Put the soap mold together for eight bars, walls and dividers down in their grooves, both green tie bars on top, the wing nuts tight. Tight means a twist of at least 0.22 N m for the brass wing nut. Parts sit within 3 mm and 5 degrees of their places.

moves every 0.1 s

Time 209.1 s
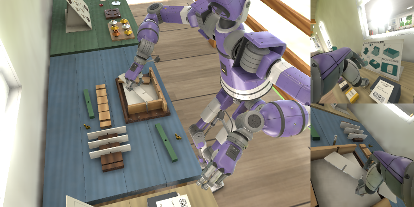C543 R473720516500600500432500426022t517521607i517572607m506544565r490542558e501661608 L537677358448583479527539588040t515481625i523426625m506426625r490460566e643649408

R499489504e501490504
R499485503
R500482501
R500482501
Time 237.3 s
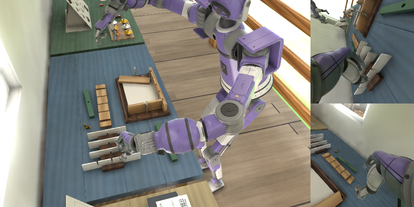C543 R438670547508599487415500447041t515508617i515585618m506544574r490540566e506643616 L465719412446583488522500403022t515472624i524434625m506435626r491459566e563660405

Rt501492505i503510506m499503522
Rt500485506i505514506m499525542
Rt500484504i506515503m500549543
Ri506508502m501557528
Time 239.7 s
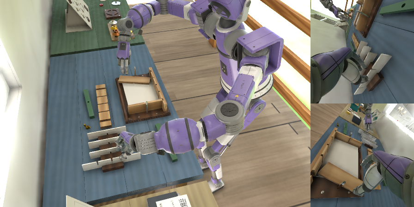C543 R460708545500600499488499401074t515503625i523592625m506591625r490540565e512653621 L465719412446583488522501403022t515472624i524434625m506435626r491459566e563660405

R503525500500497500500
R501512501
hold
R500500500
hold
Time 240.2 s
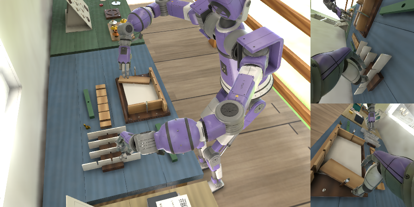C543 R461715545500600499491499400075t515502624i523592625m506592625r490540566e512655621 L465719412446583488522500403022t515472624i524434625m506435626r491459566e563660405

R500504500
R500511500e498499499
R500516500501500501500
R499518500
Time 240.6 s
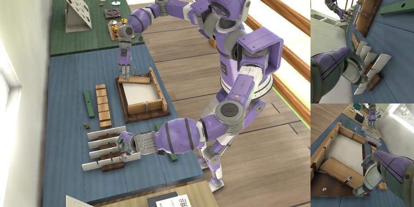C543 R461719545500600500491500400075t515502624i523592625m506592625r490540566e511655620 L465719412446583488522500403022t515472624i524434625m506435626r491459566e563660405

R500517500
R500515500
R500512500
R500511500
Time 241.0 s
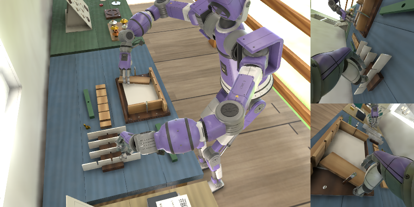C543 R461725545500600500491500400075t515502624i523592625m506592625r490540566e511657619 L465719412446583488522500403022t515472624i524434625m506435626r491459566e563660405

R500509500
hold
hold
hold
Rt500506500i500493500m500495500
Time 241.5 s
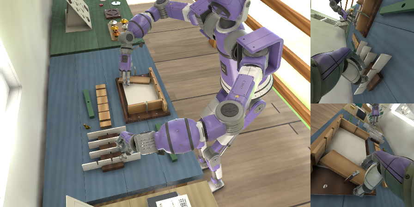C543 R461728545500600500491500400075t515502624i523592625m506592625r490540566e510658619 L465719412446583488522500403022t515472624i524434625m506435626r491459566e563660405

hold
Ri500493500m500495500
Rt500505500i500494500m500495500
Rt500505500i500494500m500495500
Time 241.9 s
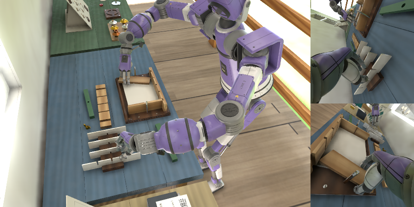C543 R461727545500600500491500400062t515508624i523583625m506586625r490540566e510658619 L465719412446583488522501403022t515472624i524434625m506435626r491459566e563660405

Rt500505500i500495500m500495500
Rt500505500i500495500m500495500
Rt500504500i500496500m500495500
Rt500499500i500501500m500495500
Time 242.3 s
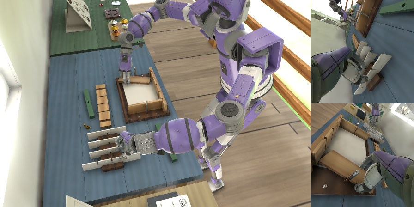C543 R461727545500600500491500400051t515513624i523578625m506579625r490540566e510658619 L465719412446583488522501403022t515472624i524434625m506435626r491459566e563660405

Rt500499500i500501500m500495500
Rt500505500i500498500m500498499
Rt501516498i500492499m500495498r500500498
Rt502526495i499488498m500491497r500500497
Rt502527495i499488498m500488497
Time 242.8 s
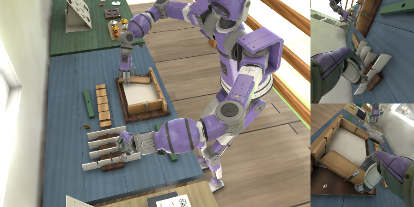C543 R461728545500600500491500400048t515514624i524577625m506578625r490541564e510658619 L465719412446583488522500403022t515472624i524434625m506435626r491459566e563660405

Rt502527495i499486498m500486497r500500497
Rr500500497
hold
Rr500500497
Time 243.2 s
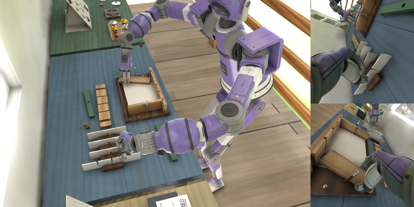C543 R461727545500600500491500400047t515515624i524577625m507577625r490541561e510658619 L465719412446583488522501403022t515472624i524434625m506435626r491459566e563660405

hold
hold
Rr500501497
hold
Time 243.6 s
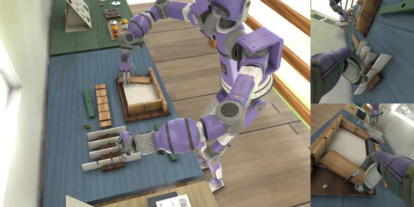C543 R461727545500600500491500400047t515515624i524577625m507577625r490541557e510658619 L465719412446583488522501403022t515472624i524434625m506435626r491459566e563660405

R499498499
R498496498r500501499
R496492497
R496489496
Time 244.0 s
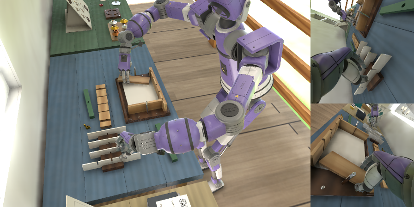C543 R460726545500600500491500400047t515514624i524577625m507577625r490542556e510658619 L465719412446583488522500403022t515472624i524434625m506435626r491459566e563660405

R496486495
R496484495
R495480495
R496477496
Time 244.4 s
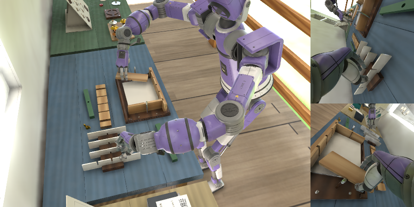C543 R458718542499600500491500400047t515514624i524577625m507577625r490542556e509657618 L465719412446583488522500403022t515472624i524434625m506435626r491459566e563660405

R497474497
R498472498
R498470498
R499473498
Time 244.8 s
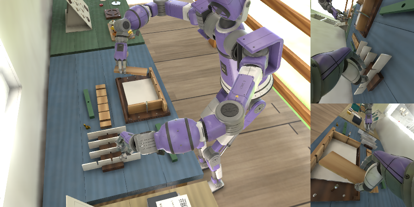C543 R457706541499600500491500400047t515514624i524577625m507577625r490542556e508654618 L465719412446583488522500403022t515472624i524434625m506435626r491459566e563660405

R499480499
R500490500
R500498500
hold
hold
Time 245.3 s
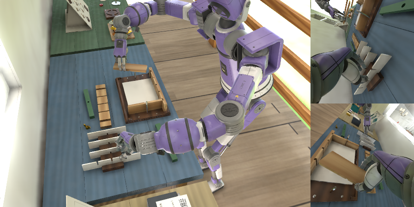C543 R457702541499600500491500400047t515515624i524577625m507577625r490542556e508653618 L465719412446583488522500403022t515472624i524434625m506435626r491459566e563660405

Rt502527494r500498503
hold
Rr500498503
Rr500498503
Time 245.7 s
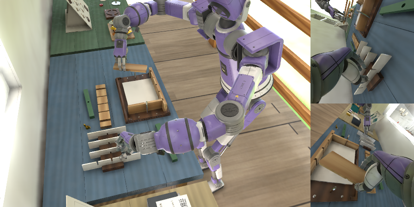C543 R457702541499600500491500400047t515515624i524577625m507577625r490540559e508653618 L465719412446583488522500403022t515472624i524434625m506435626r491459566e563660405

hold
Rr500498502
hold
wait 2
R500488500 L500487500t500506500i500494500m500494500
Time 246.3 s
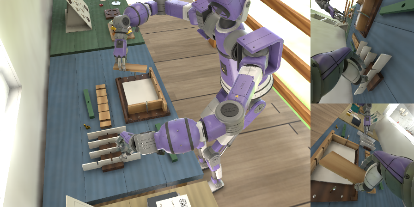C543 R457702541500600500491500400047t515515624i524577625m507577625r490538562e508653618 L465719412446584488522500403022t515472624i524434625m506434626r491459566e563660405

R500475500e499490500 L500473500t500507500i500493500m500493500
R500460500 L500458500
R500452500 L500451500e503474495
R499448499 L499445499e502471496
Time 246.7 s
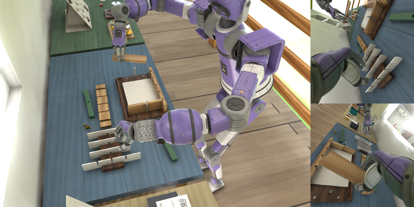C543 R457685541499600500491500400047t515515624i524577625m507577625r490538562e507649618 L465701412446583488522500403036t515478624i524428625m506428626r491459566e565652403

R499448499 L500445500e501474497
R499448498499500499500 L500445500501500499500e500476500
R499446497498500500500 L500444501e498476501
R498447495496500500500 L499444502e497476503
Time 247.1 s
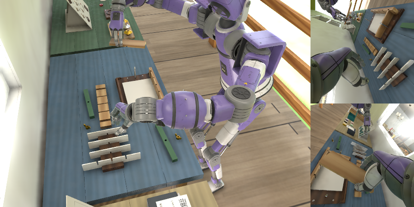C543 R457663540499600498491498400047t515515624i524577625m507577625r490538562e504643614 L465678412447584489522501403036t515478624i524428625m506428626r491459566e565641403

R496453492495500500500 L500448502501500500500e496478504
R492462484489500501500 L499441503501501501500e494473507
R489481478485500501500 L499445504501501500500
R486492475482500501500 L499446507502501500500
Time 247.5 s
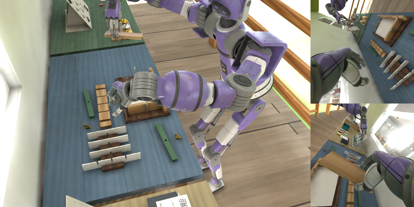C543 R454650534499599484491484402047t515515624i524577625m507577625r490538562e501640610 L465657413446584490521502402036t515478624i524428625m506428626r491459566e563631405

R486496474482500501500 L499450512504501500500
R487498473481500501500 L499457523507503501500
R488501474482500501500 L498469535510505502500e493492506
R487503475482500502500 L497480545513506502500e496499503
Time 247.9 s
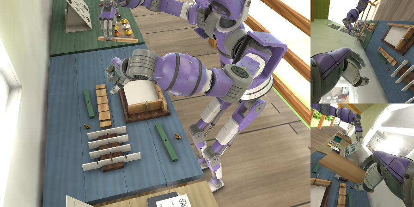C543 R448649520498590457491457410047t515515624i524577625m507577625r490538562e499645607 L464638425444583503516514402036t515479624i524427625m506428626r491459566e559625409

R486505474482500502500 L497487550516506502500e496504500
R487508473481500501500 L497493552517507502500
R487509474482500501500e496520490 L498495552516507502500e491519501
R490508479485500501500 L498499552516507501500
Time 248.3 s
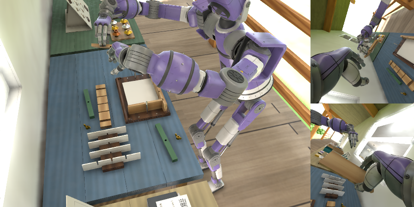C543 R443652508497576435492435424047t515515624i524577625m507577625r490538562e497653603 L463635448443578527506536407036t515479624i524427625m506428626r491459566e557629409

R492508483488500501500 L497502553517507501500e485529505
R495506491 L497507551517507500500e484533507
L497509552516507500500e483534510
R500499500500501500500 L497512552516507500500e482536514
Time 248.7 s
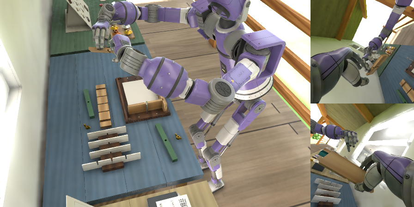C543 R441653505496571429493429430047t515515624i524577625m507577625r490538562e496658600 L461637471447569549498557418036t515479624i524427625m506428626r491459566e550642412

L497513549516507500500e482537517
L498514542513506499500
L498512532510504499500
L499506518506502500500
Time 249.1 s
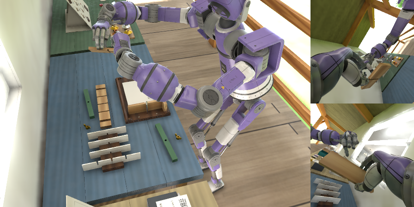C543 R441653505496571429492429430047t515515624i524577625m507577625r490538562e496658601 L460642488452560564493570429036t515479624i524427625m506428626r491459566e544654418

hold
hold
hold
L499505505
L497510511
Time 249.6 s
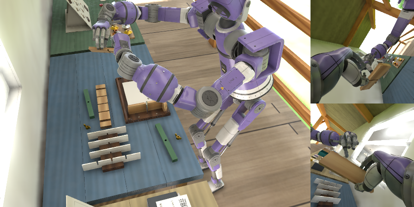C543 R441653505496571429492429430047t515515624i524577625m507577625r490538562e496657601 L460643489452559565492571430036t515479624i524427625m506428626r491459566e543656419

L496514514
L496514513501500499500
L497513513
L498511512500500500500
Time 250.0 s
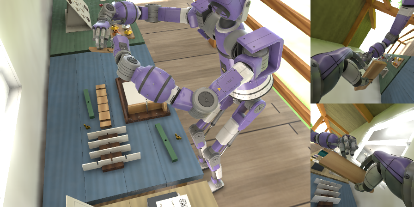C543 R441653505496571429492429430047t515515624i524577625m507577625r490538562e496657601 L458648494452559565493571430036t515479624i524427625m506428626r491459566e542659422

L497510511
L497509509
L498506506
L500502502
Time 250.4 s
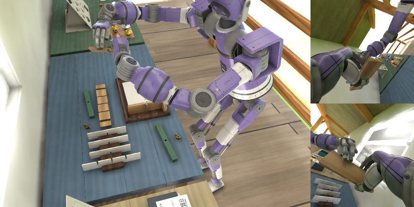C543 R441653505496571429492429430047t515515624i524577625m507577625r490538562e496657601 L457652498452559565492571430036t515479624i524427625m506428626r491459566e540661424

hold
hold
Lt500497500i500502500m500503500
Lt500495500i500504500m500506500
hold
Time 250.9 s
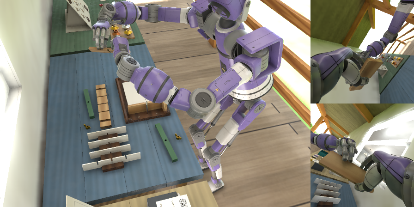C543 R441653505496571429492429430047t515515624i524577625m507577625r490538562e496657601 L457652498452559565492571430033t515477624i524428625m506429626r491459566e540661424

Lt500496500i500504500m500506500
Lt499496500i500504500m500506500
Lt499496500i500504500m500506500
Lt500496500i500504500m500506499
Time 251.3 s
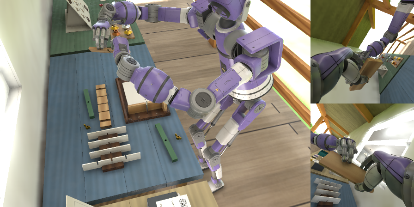C543 R441653505496571429492429430047t515515624i524577625m507577625r490538562e496657601 L457652498452559565493571430020t515471624i524434625m506438626r491459566e540661424

Lt500496500i500504500m500506499
Lt500496500i500504500m500505500
Lt500496500i500504500m500505500
Lt500501500i500504500m500499500
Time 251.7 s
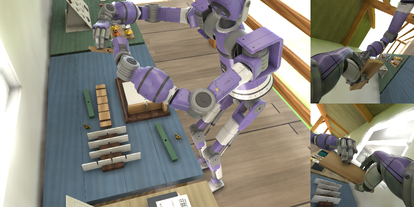C543 R441653505496571429492429430047t515515624i524577625m507577625r490538562e496658601 L457652498452559565492571430012t515468625i524439625m506443626r491459566e540661424

Lt500501500i500504500
Li500504500
Li500505500
Li500505500
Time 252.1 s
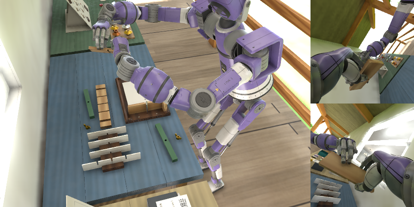C543 R441653505496571429492429430047t515515624i524577625m507577625r490538562e496657601 L457652498452559565492571430011t515469625i524443626m506441625r491459566e540661424

Lt500495499i499501499m500502499
Lt501487497i499503498m500505498r500500498
Lt502481494i498505497m500508497r500500497
Li498508497
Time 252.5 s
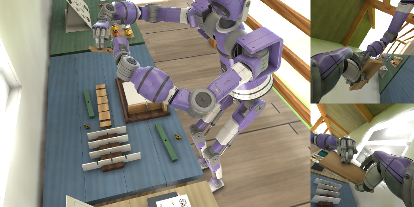C543 R441653505496571429492429430047t515515624i524577625m507577625r490538562e496657601 L457652498452559565493571430008t515466624i524443625m506443625r491459564e540661424

Li498510496m499508496r499500497
Lr499500497
hold
Li498509497r500499497
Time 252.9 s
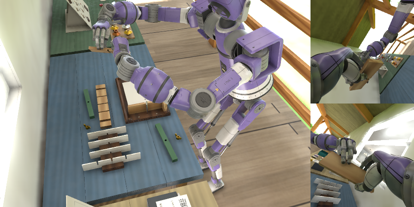C543 R441653505496571429492429430047t515515624i524577625m507577625r490538562e496658601 L457652498452559565492571430007t515466624i524444625m506443625r490459561e540661424

hold
hold
Lm500508497r500499498
hold
hold
Lr500499499
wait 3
Lr500501502
hold
Lr500501502
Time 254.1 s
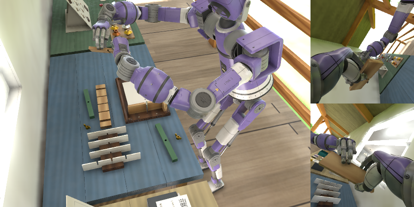C543 R441653505496571429492429430047t515515624i524577625m507577625r490538562e496658601 L457652498452559565492571430007t515466624i523444625m507443625r490457557e540661424

Lr500501502
Lr500502501
Lr500502501
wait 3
Rt501514498i499493499m500493499r500499501
Rt501500500i500499500m500499500r500499500
Rt500499500i500501500m500501500r500501500
